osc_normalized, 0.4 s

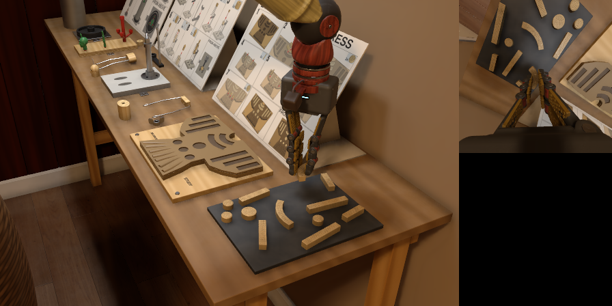R 666 -262 73, 0 0 -100, -27 96 0, 13. Camera -22 -696 579, 63 58 -52, 67 -74 0

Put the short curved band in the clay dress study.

[0.060, 0.564, 0.053, -0.001, 0.002, 0.608, 1.00]
